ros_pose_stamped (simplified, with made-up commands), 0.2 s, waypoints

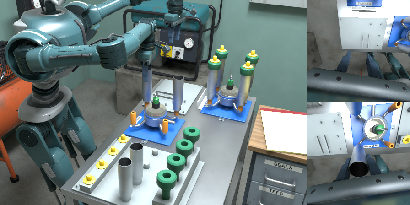R 403 30 188, 0 0 -100, -5 -100 0, 41. L 479 271 272, 1 -1 -100, -40 -92 0, 42. Base. Camera 650 -1209 783, -15 86 -49, 98 18 2
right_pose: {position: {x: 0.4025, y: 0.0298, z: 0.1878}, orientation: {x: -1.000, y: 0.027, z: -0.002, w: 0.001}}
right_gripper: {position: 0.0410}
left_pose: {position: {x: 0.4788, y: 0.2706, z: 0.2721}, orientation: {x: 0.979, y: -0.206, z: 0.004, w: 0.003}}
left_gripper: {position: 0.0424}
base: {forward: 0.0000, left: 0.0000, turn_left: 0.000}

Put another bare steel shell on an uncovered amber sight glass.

right_pose: {position: {x: 0.4025, y: 0.0298, z: 0.1768}, orientation: {x: -1.000, y: 0.028, z: -0.001, w: 0.001}}
right_gripper: {position: 0.0312}
left_pose: {position: {x: 0.4786, y: 0.2707, z: 0.2721}, orientation: {x: 0.979, y: -0.206, z: 0.004, w: 0.003}}
